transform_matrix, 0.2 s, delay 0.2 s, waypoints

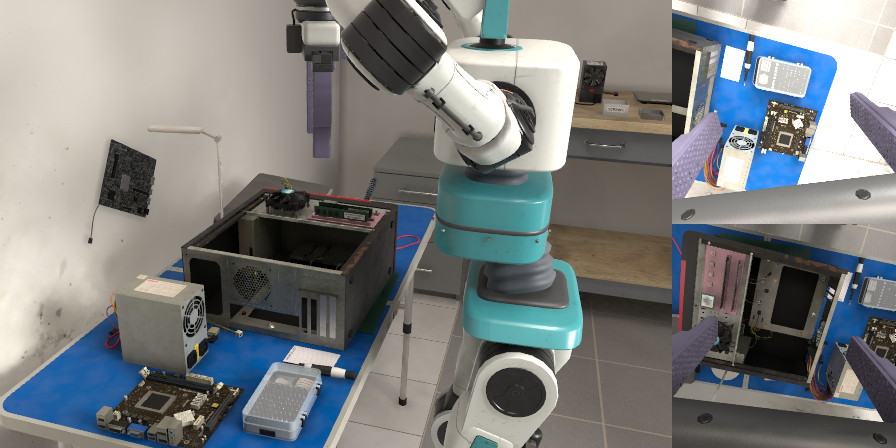R 359 -96 560, 0 0 -100, 0 100 0, 128. L 300 250 493, 0 0 -100, -34 94 0, 128. Base. Camera 39 1164 739, 23 -90 -38, -97 -25 1
right matrix: -1.000 0.000 0.001 0.359 0.000 1.000 0.001 -0.096 -0.001 0.001 -1.000 0.560; gripper: 0.128
left matrix: -0.939 -0.345 0.001 0.300 -0.345 0.939 0.002 0.250 -0.001 0.002 -1.000 0.493; gripper: 0.128
base: 0.000 0.000 0.000

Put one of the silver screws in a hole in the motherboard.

right matrix: -1.000 0.000 0.001 0.360 0.000 1.000 0.001 -0.097 -0.001 0.001 -1.000 0.560
left matrix: -0.936 -0.353 -0.006 0.301 -0.353 0.936 -0.005 0.250 0.007 -0.002 -1.000 0.493
base: 0.026 -0.004 -0.338
